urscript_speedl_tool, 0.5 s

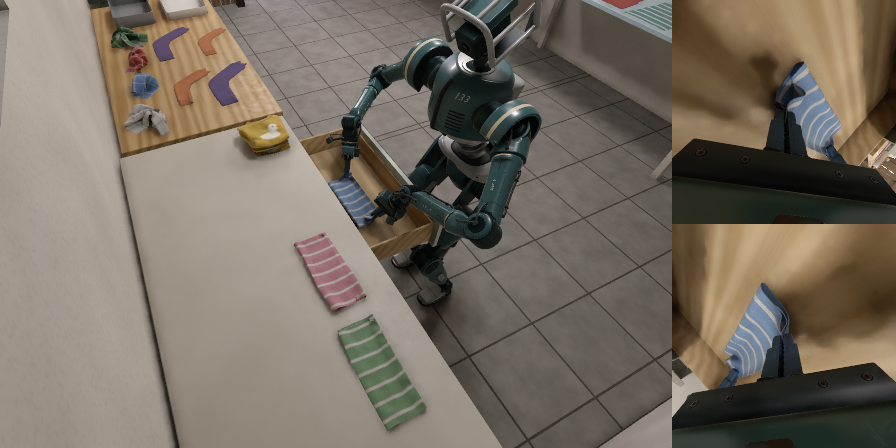R 57 1138 1209, -6 83 -55, 9 55 83, 3. L 161 1137 994, -48 83 29, -71 -56 43, 3. Base. Camera 1879, 1 77 64, 100 -1 0

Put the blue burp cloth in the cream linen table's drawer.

speedl(in_tool([0.000, 0.000, 0.000, 0.00, 0.00, 0.00]), a=5) # right
rq_move(213) # right
speedl(in_tool([0.000, 0.000, 0.000, 0.00, 0.00, 0.00]), a=5) # left
rq_move(212) # left
set_base([0.000, 0.000, 0.000])
